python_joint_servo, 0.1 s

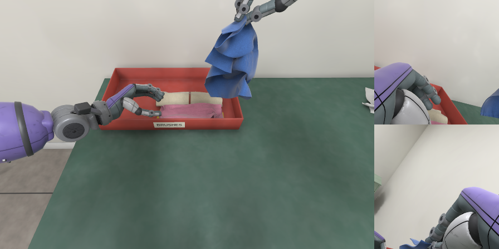R joints 123 70 -85 119 128 -34 -27, 451 -94 437, 24 52 -82, 34 75 57, 0, tips 15 38 125, 22 48 125, 6 49 126, -13 47 121. L joints 91 65 -105 112 78 14 61, 473 86 195, 2 -93 -37, -99 3 -14, 50, tips 15 -14 124, 21 -79 125, 4 -79 125, -13 -79 122. Torso joints 470. Base. Head 0 54. Camera 140 0 549, 59 0 -81, 0 -100 0
right.servo_j([2.152, 1.223, -1.478, 2.075, 2.230, -0.591, -0.468])
right.gripper.move(0.000)
right.move_thumb(0.015, 0.038, 0.125)
right.move_index(0.022, 0.048, 0.125)
right.move_middle(0.006, 0.049, 0.126)
right.move_ring(-0.013, 0.047, 0.121)
left.servo_j([1.594, 1.134, -1.831, 1.960, 1.353, 0.247, 1.069])
left.gripper.move(0.050)
left.move_thumb(0.015, -0.014, 0.124)
left.move_index(0.021, -0.079, 0.125)
left.move_middle(0.004, -0.079, 0.125)
left.move_ring(-0.013, -0.079, 0.122)
torso.move(0.470)
base.move(0.000, 0.000, 0.000)
head.move(0.001, 0.944)

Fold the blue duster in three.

right.servo_j([2.102, 1.192, -1.429, 2.025, 2.334, -0.652, -0.597])
right.move_thumb(0.020, 0.077, 0.103)
right.move_index(0.018, 0.025, 0.112)
right.move_middle(0.005, 0.037, 0.119)
left.servo_j([1.498, 1.137, -1.747, 1.981, 1.608, 0.257, 0.903])
head.move(-0.001, 0.944)
